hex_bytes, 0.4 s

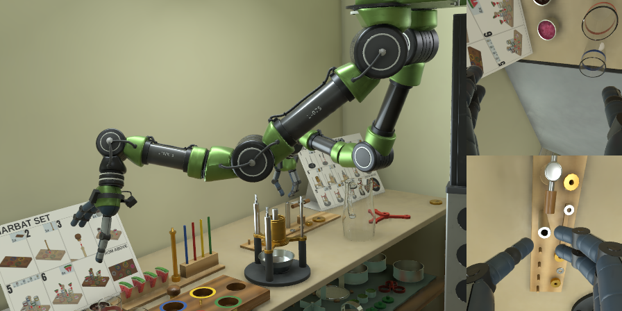R 175 594 2177, 4 100 -2, 83 -4 -56, 23, tips 0 -21 145, 12 19 147, -12 19 147. L -378 469 1380, -48 87 8, 51 35 -79, 126, tips 0 75 145, 12 -74 147, -12 -74 147. Base. Camera 744, -1 20 98, 100 5 0

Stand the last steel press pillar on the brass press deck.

7F47EC908800800800D1B800800800800800800800800800800800800800800800000800800800800800800800800800800800800
